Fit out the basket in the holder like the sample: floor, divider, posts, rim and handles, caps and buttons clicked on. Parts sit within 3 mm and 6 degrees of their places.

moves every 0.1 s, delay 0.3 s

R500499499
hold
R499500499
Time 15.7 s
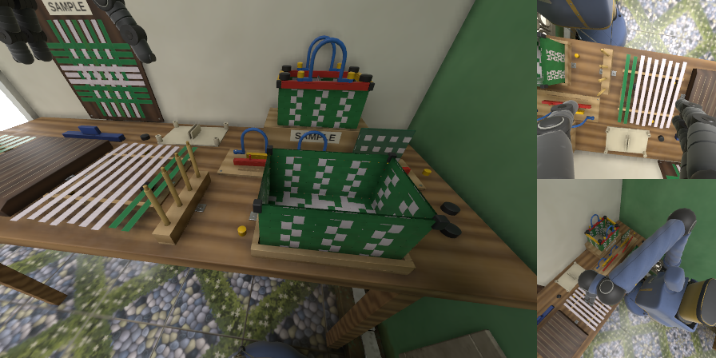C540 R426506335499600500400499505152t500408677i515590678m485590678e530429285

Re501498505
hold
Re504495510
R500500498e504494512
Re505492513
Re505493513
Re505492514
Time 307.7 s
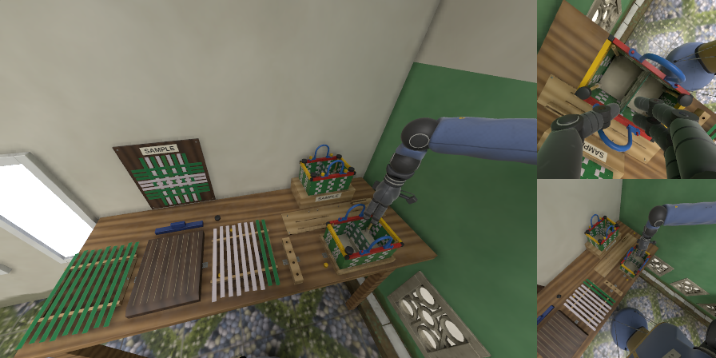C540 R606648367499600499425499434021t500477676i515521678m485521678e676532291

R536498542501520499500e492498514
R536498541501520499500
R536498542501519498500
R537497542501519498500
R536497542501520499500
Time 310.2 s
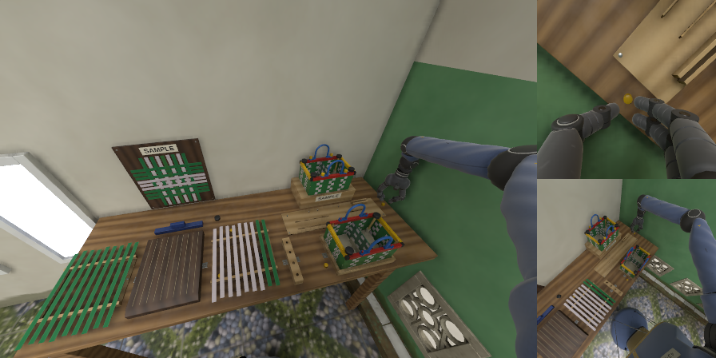C540 R672694430500600500422500563021t500477677i515521678m485521678e648566331

hold
R498497498
R498497497
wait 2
R499498499
hold
R498500499
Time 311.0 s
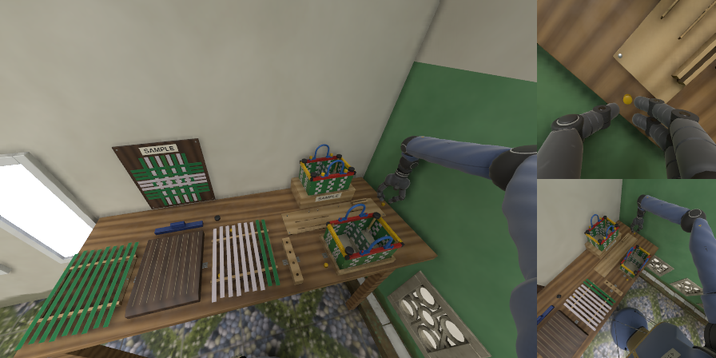C540 R672694430500600500422500563021t500477677i515521678m485521678e649566330

R498501499
R498502499
R498503499
R498503499
R498503499
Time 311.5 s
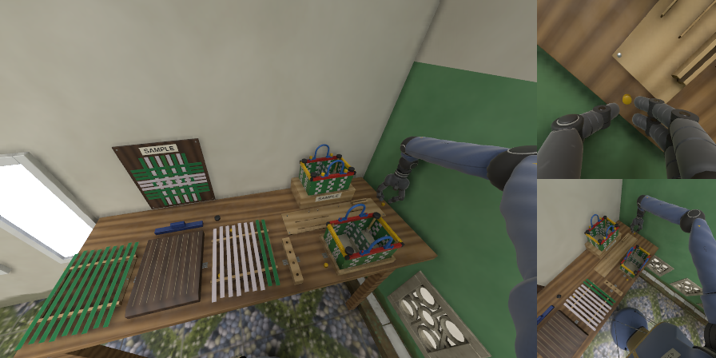C540 R672695431500600500422500563021t500477677i515521678m485521678e648566331

R499503498
R499503498
R499503499
R498503499
R499503499
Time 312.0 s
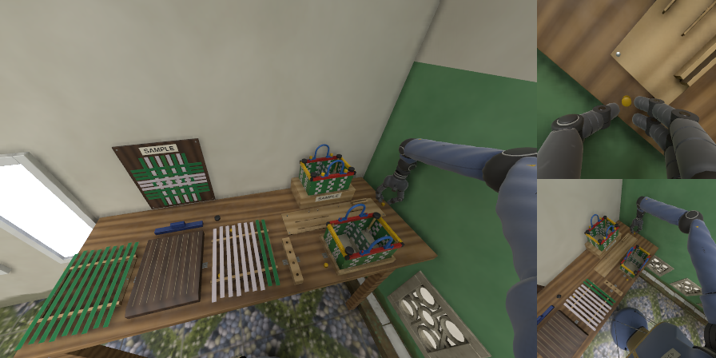C540 R672698431500600500422500563021t500477677i515521678m485521678e647568331

R499502498
R499503498
R498503498
R498502498
R499501498
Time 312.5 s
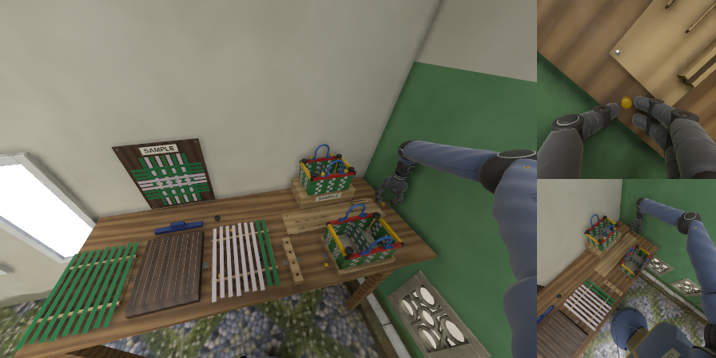C540 R672700431500600500422500563021t500477677i515521678m485521678e646570332

R499501498
R499501498
R499498498
hold
hold
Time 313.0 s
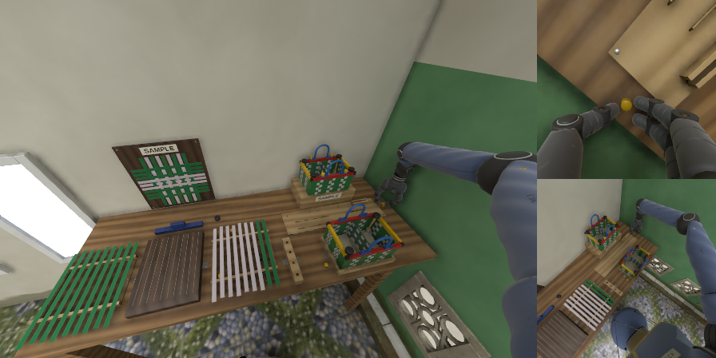C540 R672702431500600500422500563021t500477677i515521678m485521678e646571332

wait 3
Rt500505500i500495500m500496500
hold
Rt500505500m500496500
Rt500505500i500495500m500496500
Rt500505500i500495500m500496500
Rt500499500i500500499m500496500
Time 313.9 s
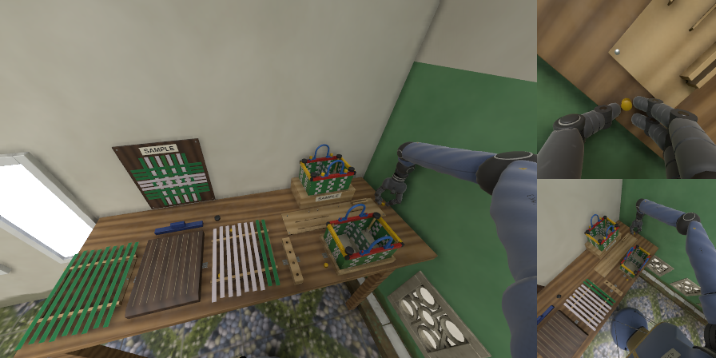C540 R672702431500600500422500563016t500480677i515519678m485519678e646571332

R498498498t500499499i500500499m500495500
hold
Rm500495500
Rm500495500
Rm500500499
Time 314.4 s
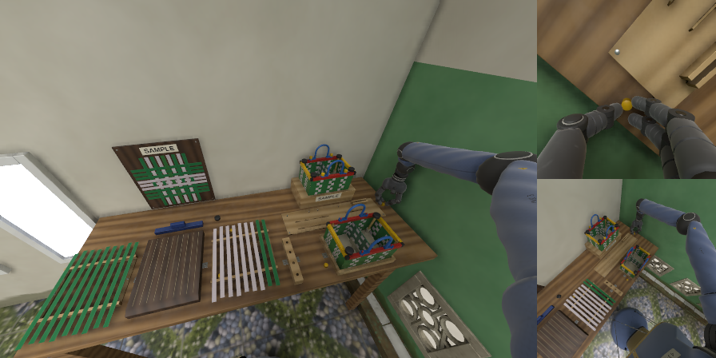C540 R672702431500600500422500563011t500482677i515517678m485513678e646571332

Rt500506498i500495498m500497498
R499498499t500511496i500491497m500494497
Rt500514494i500489496m500492496
Rt500511495i500489496
Rt500510496i500487495m500496498
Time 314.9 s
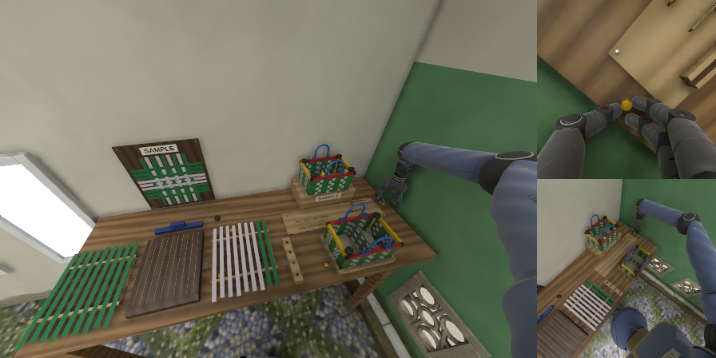C540 R671702431500600500422500563008t500482676i515517678m485509677e646571332

R499497498t500509497i500486495
R499493498
R499488498
R499484498
R498485498
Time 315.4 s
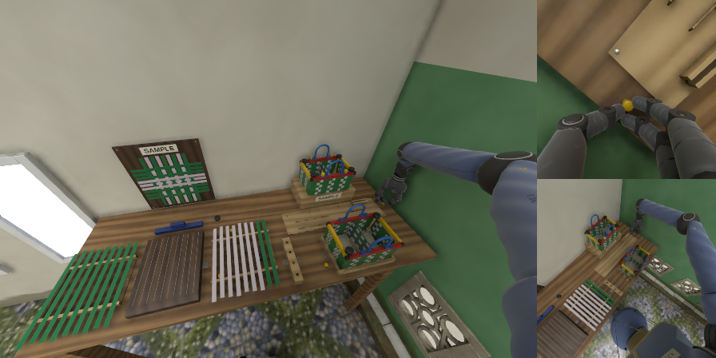C540 R672702431500600500422500563001t500486675i515518678m485501674e646571332

R499489499
R499495499500500501500
hold
hold
R496489492500501500500
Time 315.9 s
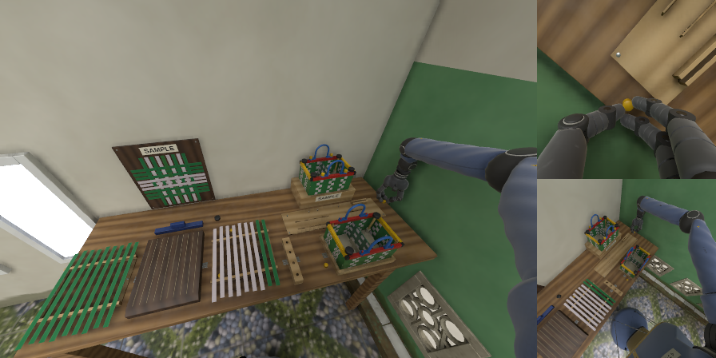C540 R671696431500600500422500563001t500486675i515518678m485501674e648567331

R492480484500503500500
R486475472501505500500
R480475463501506501500
R477476456500507501500i500485495m500498500e532485462
R475476455500508502500
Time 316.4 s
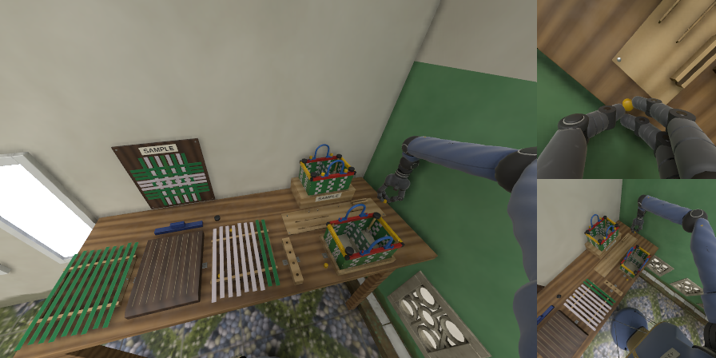C540 R670693428500600500423500564001t500486675i515518678m485501674e652565326

R474477455500509502500
R475478455499509502500
R475478454499509502500i500484494
R475477455499509503500
R475477454499509503500e518495465
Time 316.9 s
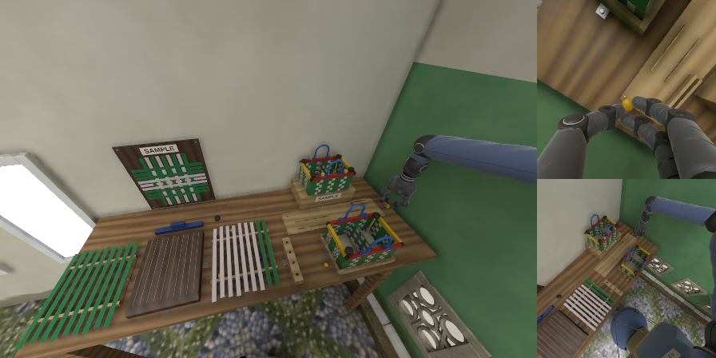C540 R657680405499600503434497575000t500486675i515518678m485501674e673556300

R475477455500509502500e517495465
R475478455499509502500e515496467
R475477454499510502500
R475479454499509502500
R475478455499509502500
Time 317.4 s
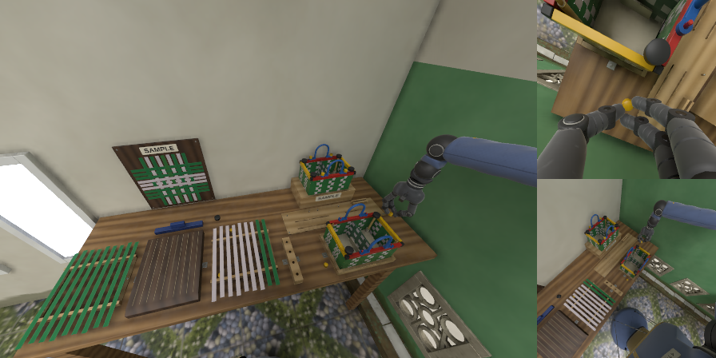C540 R646670385497600504445495584000t500486675i515517678m485501674e681554284

R475478455499509502500
R475479455499508502500
R476483457499507502500
R478490461499507502500
R482501468499506501500
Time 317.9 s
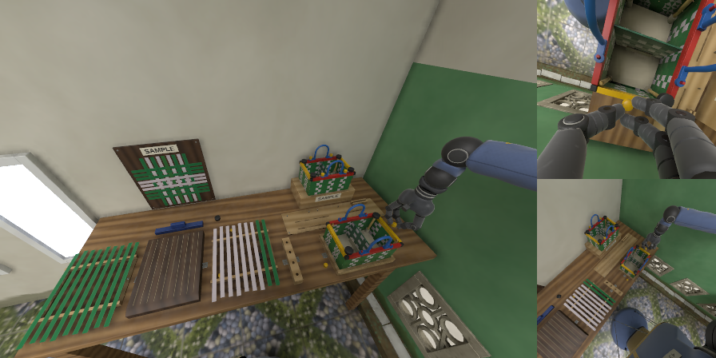C540 R633659362495600505460494591000t500486675i515517678m485500674e688553266

R487511477499504501500
R492516487499502501500
R496515495500501501500
R498508498
R499501499
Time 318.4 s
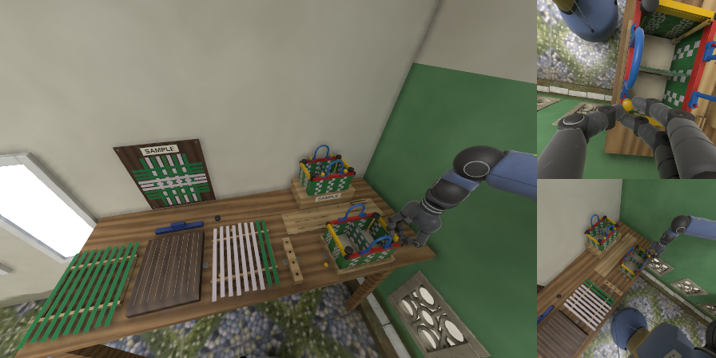C540 R623658344494600506471493595000t500486675i515517678m485500674e690556255

R499498499
hold
hold
R499499501
R499499502t500509497i500483493m500498499
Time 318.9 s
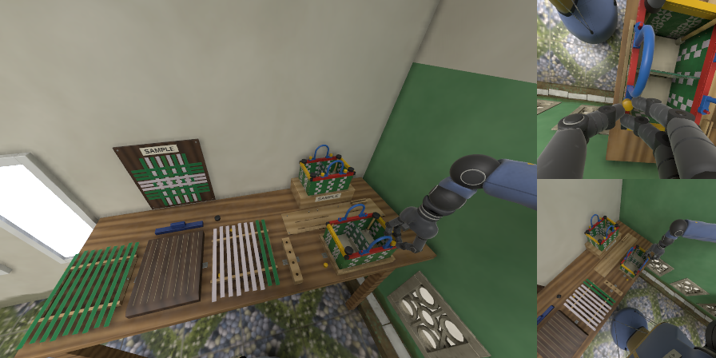C540 R623661343493600506472493596000t500486675i515517678m485500674e690556254

R498500502
R498501500
R499501499
R499501499
R499502499
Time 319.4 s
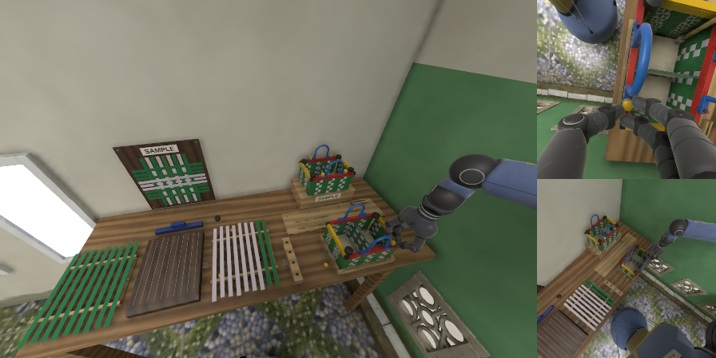C540 R623662344493600506472493596000t500486676i515517678m485500674e690556255

R499502499
R499503499
R499502499
R499501498
hold
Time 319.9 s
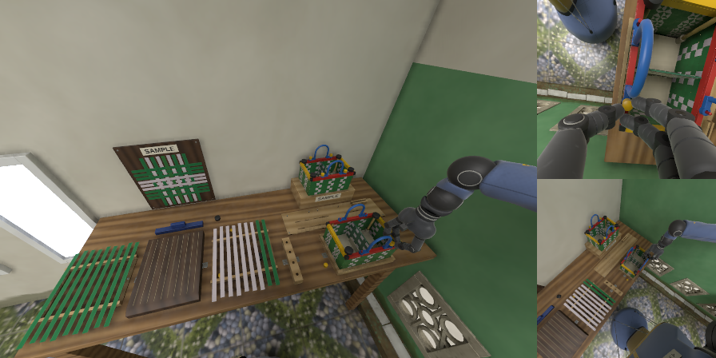C540 R623663344493600506471493596000t500485676i515517678m485500674e690557256

Re500496500
hold
hold
hold
hold
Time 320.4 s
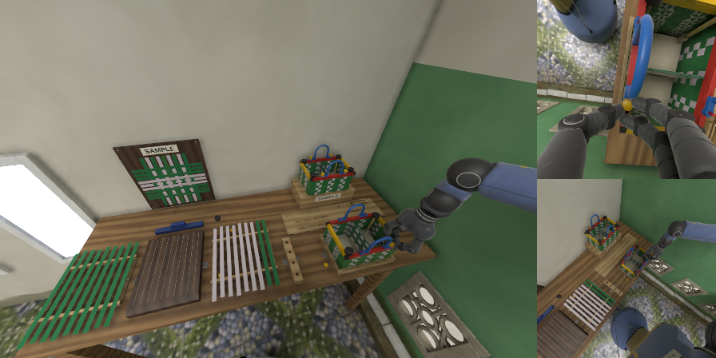C540 R623665344493600506471493596000t500485676i515517678m485500674e690557256

Rt500505498i500491497m500499500
Rt500501500i500499500m500499500
Rt500498500i500501500m500502500
Rt500497500i500503500m500503500
Rt500496499i500503499m500505500
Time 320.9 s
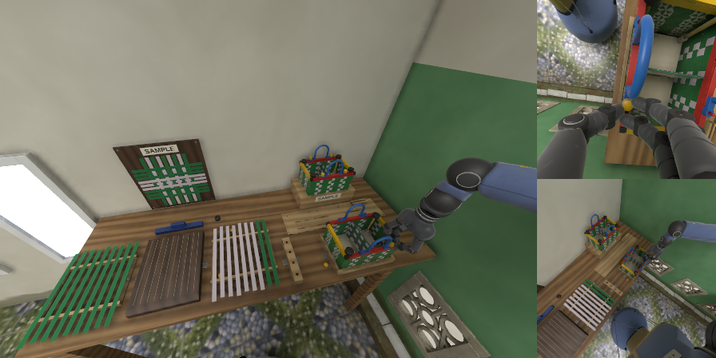C540 R623665344493600506471493596001t500485676i515517678m485500674e690556256

Rt500495500i500504500m500511502
Ri500502500m500514503
Rt500498501i500499500m500513503
Rm500509502
hold
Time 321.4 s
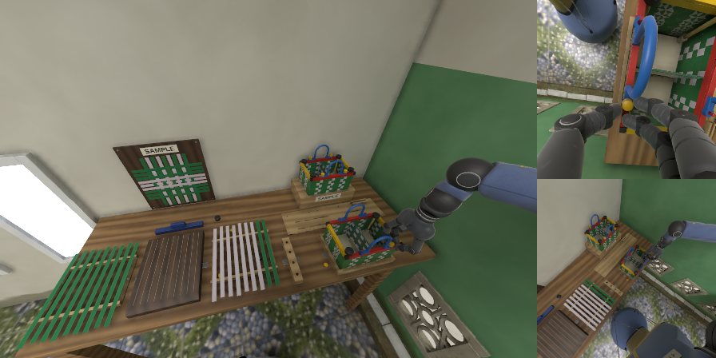C540 R623665344493600506471493596012t500480676i515521678m485507675e690556256

R499493500500501499500m500503501
R498485500499501498500
R496482503497500497500
R492487508496500495500
R489493512496500495500
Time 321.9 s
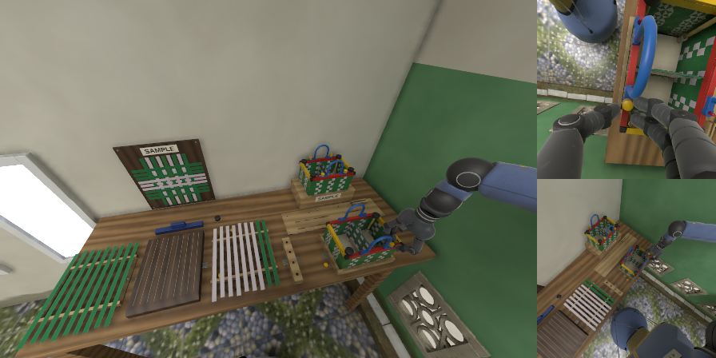C540 R623664344494600506472493596018t500479677i515520678m485518678e690556256

R489497512
R493498508
R497498502e497491506
R499498499e498490502
Re499494500
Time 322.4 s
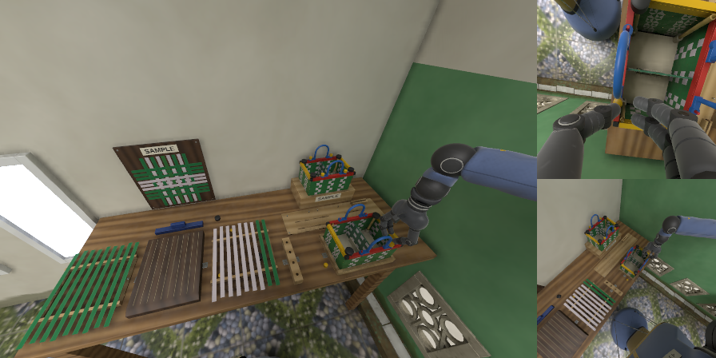C540 R620659348500600500472499596018t500479677i515520678m485519678e687554268

R498498500500500500500
hold
hold
hold
R499501498
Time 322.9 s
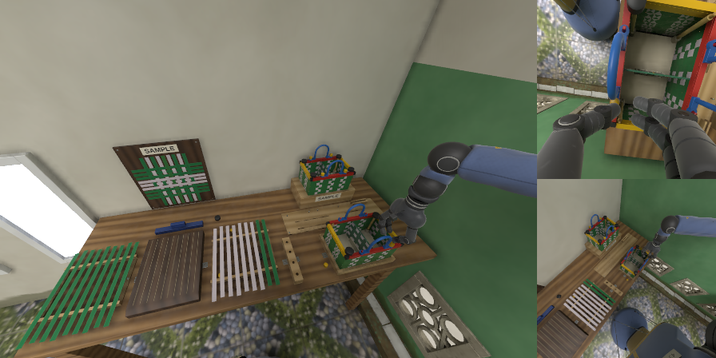C540 R619658349500600500472500596018t500479677i515520678m485519678e687551270

R498504498e499498501
R499506498e498496502
R499505499e499496501
R499506498
R499507498
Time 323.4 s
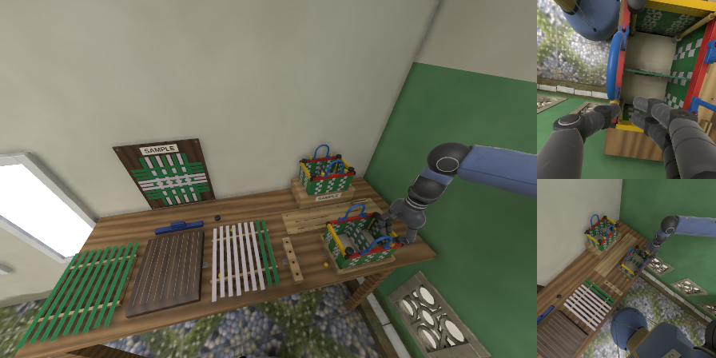C540 R619661349500600500472500596018t500479677i515520678m485519678e686550271

R499509498
R499511499t500497502
Rt500495503
Rt500493504
R499505499t500492505
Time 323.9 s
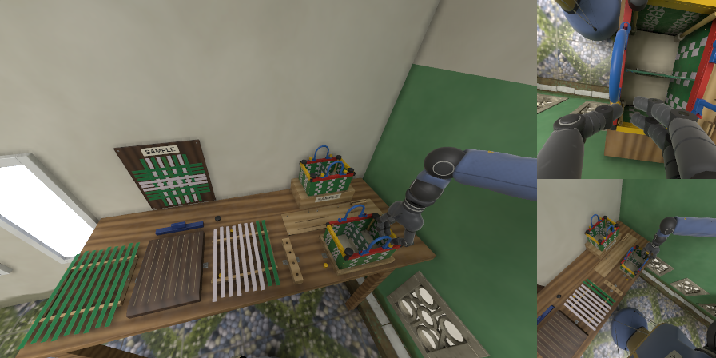C540 R619663350500600500472500596014t500483674i515520678m485519678e686551272

R499500499t500491505
R499496499t500490505
R498494499
R498495499t500494502
Rt500499500
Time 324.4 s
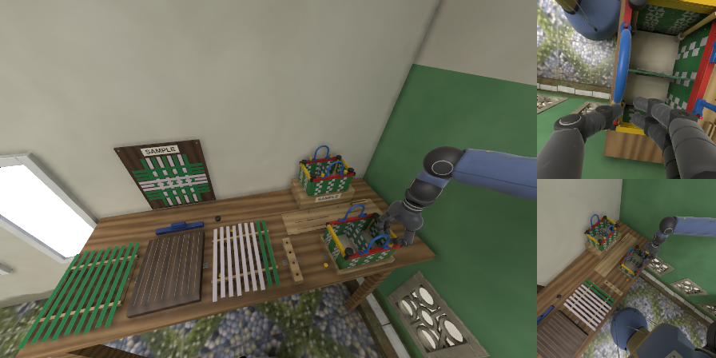C540 R619662350500600499472501596017t500480676i515520678m485519678e686550272

Rt500504498
Rt500505498
hold
hold
Rt500501499
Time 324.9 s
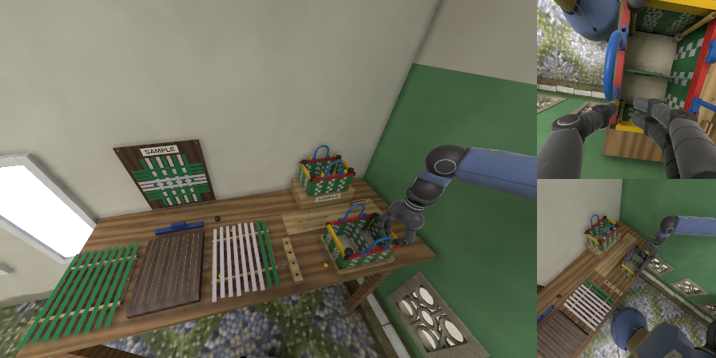C540 R619661349500600500472500596021t500476678i515520678m485519678e686550271

hold
R499498498t500494500i500506500m500507500
R499497499t500491500i500509500m500510500
R499492499i500508500
R498482499m500505500
R496472500500499499500t500499500
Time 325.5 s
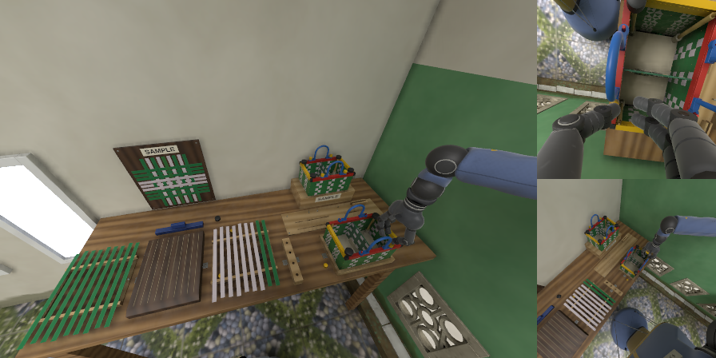C540 R619661349500600500472500596020t500478677i515521678m485520678e686550271

R492467502500498499500
R488467502499497500500e498485505
R483467504499497500500e494477512
R470469508500496500500e489475523
R457474511500495500500e483474535
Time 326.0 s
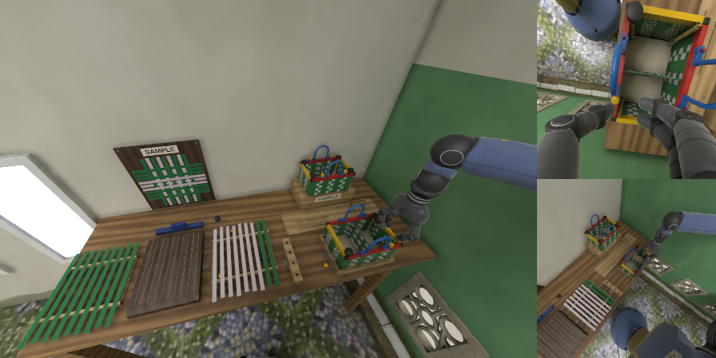C540 R618651350500600500471500596036t500470677i515528678m485528678e686548271

R449486513499495500500e476467544
R447495515500495500500e471461546
R446504515500495500500e469472548
R446508514500494500500e469487548
R447513514500494501500e470498546
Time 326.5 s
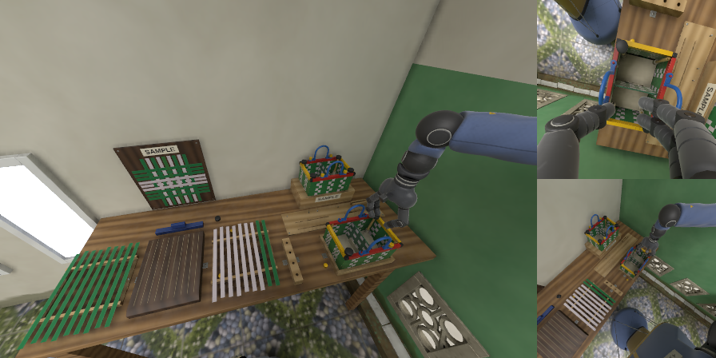C540 R601638355500600500463500593036t500470677i515528678m485528678e679533286

R447514514500494501500e469502545
R447515514501494501500e466503544
R447515513501494501500e464504542
R447514513500494501500e462507541
R447514514500494501500e460508540
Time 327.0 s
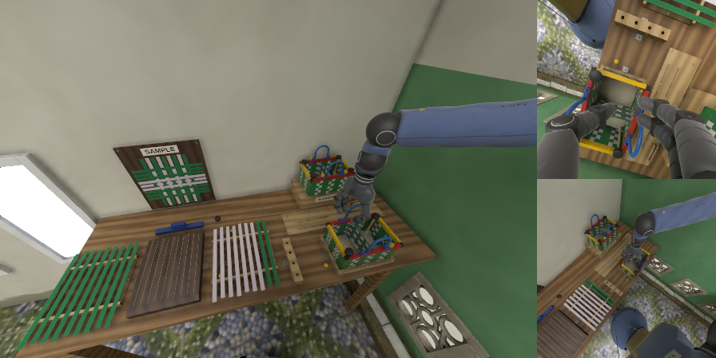C540 R573643363501600499454501589036t500470677i515529678m485528678e660524313

R448515514501494501500e459509537
R448515514501494501500e458510535
R447515514501494501500e455513534
R447514514501494500500e455512532
R447515513501493500500e455511529
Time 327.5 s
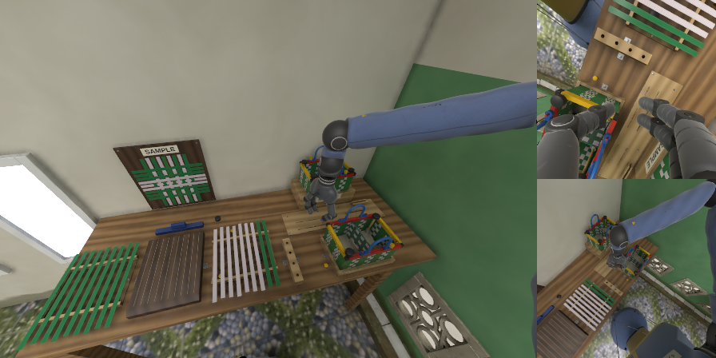C540 R547652371501600499445501583036t500470677i515529678m485528678e638526336

R447515514501493501500e455512526
R447515514500494501500e454513524
R447514514500494501500
R448515514501494500500
R448515514501494500500e452513518
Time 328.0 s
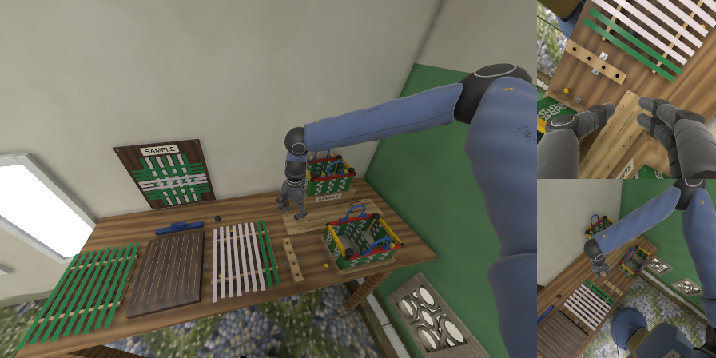C540 R517661380500600500434501575036t500470677i515529678m485528678e608531356

R447514514501494500500e450513516
R447514514501494501500e451513513
R447514514501494501500
R448515514501494500500
R448515514501494500500
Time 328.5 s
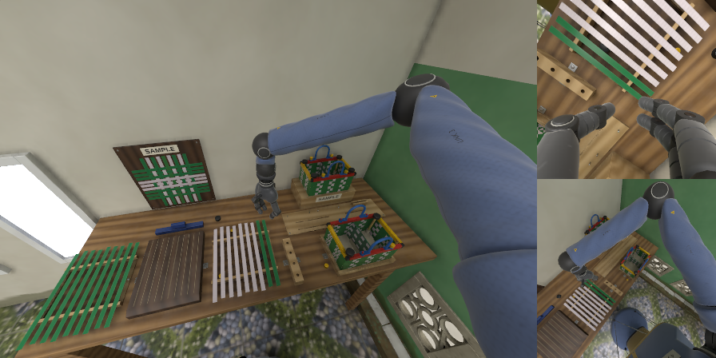C540 R490669388501600499426501568036t500470677i515529678m485528678e581538365

R447514514501494501500e449516505
R447514514501494501500e446513502
R447514514501495501500e446515500
R448516513501495500500e447524498
R449514514501495500500e447525496
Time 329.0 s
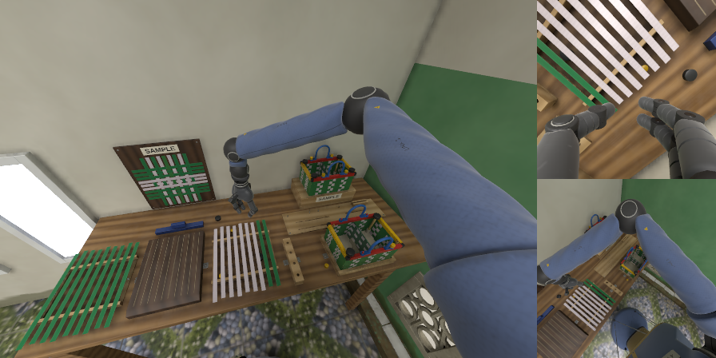C540 R463678396500600499419501559036t500470677i515529678m485528678e553546368

R451516513501495500500
R455515513502496501500
R464518510502497501500
R475518507501497500500
R486517504501498500500
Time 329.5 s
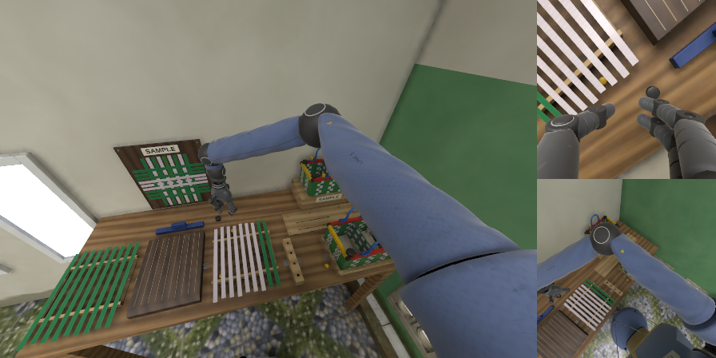C540 R439686403501600498415501552036t500470677i515529678m485528678e530555367

R493513501
R498507500
hold
hold
hold
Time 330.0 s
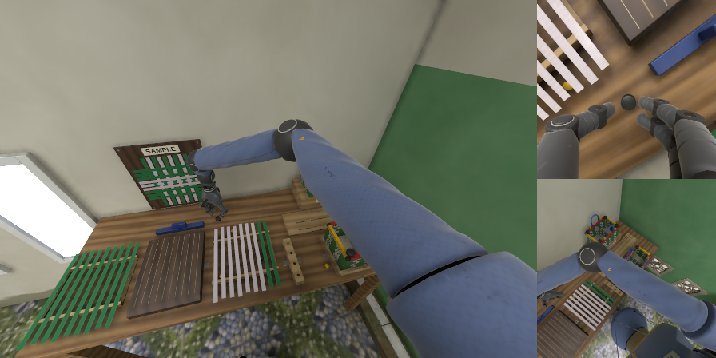C540 R428695407501600499413501549036t500470677i515529678m485528678e516563363

hold
hold
R502499499
hold
hold
R500499499500499500500
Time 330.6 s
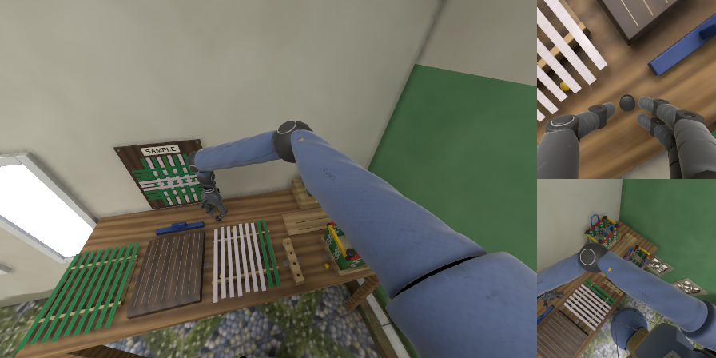C540 R427696407500600500413500549036t500470677i515529678m485528678e515564363

hold
hold
R500499499
R499501499
R499502499
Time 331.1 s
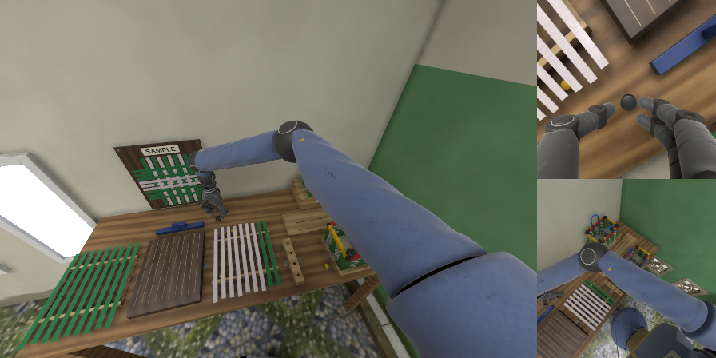C540 R428696407500600500412500548036t500470677i515529678m485528678e516564363

R499502498
R500503499
R500504499
R500504499e497503498
R500504499
R500504499
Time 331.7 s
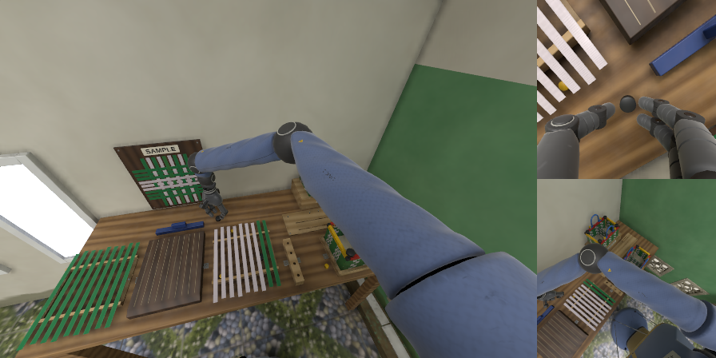C540 R428697407500600500412501548036t500470677i515529678m485528678e515565363

R500504499
R500505499
R500505499
R500504499
R500502499
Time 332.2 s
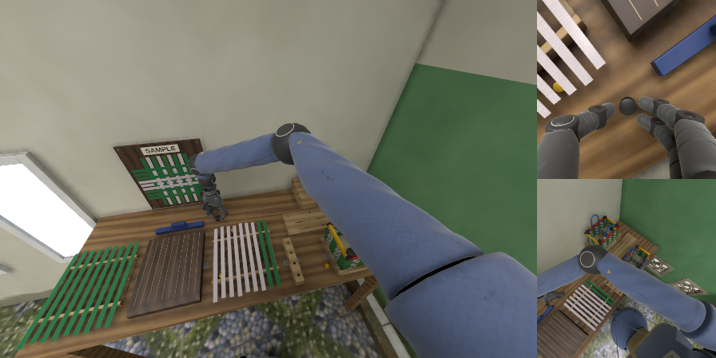C540 R427700407500600500412500548036t500470677i515529678m485528678e514566363

R500501499
R500501499
R500501499
R500501499500500501500
R500501499
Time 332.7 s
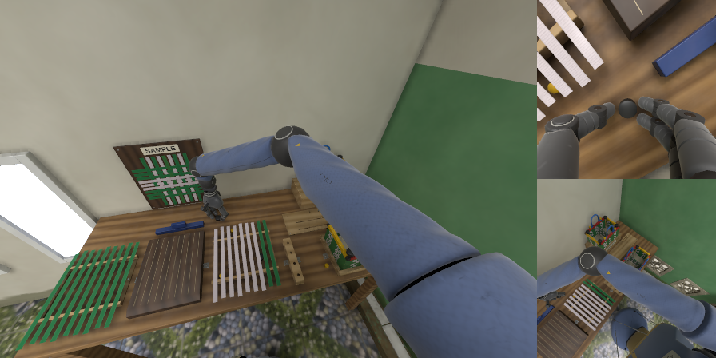C540 R427702407500600500412501548036t500470677i515529678m485528678e514567363

hold
R500499499
hold
hold
hold
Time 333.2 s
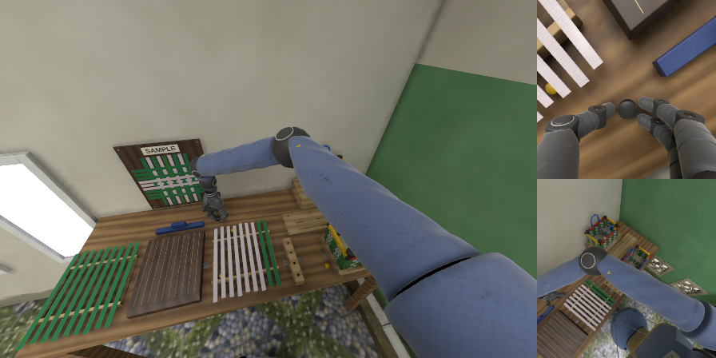C540 R427703407500600500412500548035t500470677i515528678m485528678e514568363

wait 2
Rt500505500i500495500m500495500
R501498498
Rt500505500
Rt500505500i500495500m500495500
Rt500505500i500495500m500495500
Rt500501500i500495500m500499500
Rt500503499i500498499m500498499
Rt500508497i500496498m500495498
Rt500513495i500493497m500492497
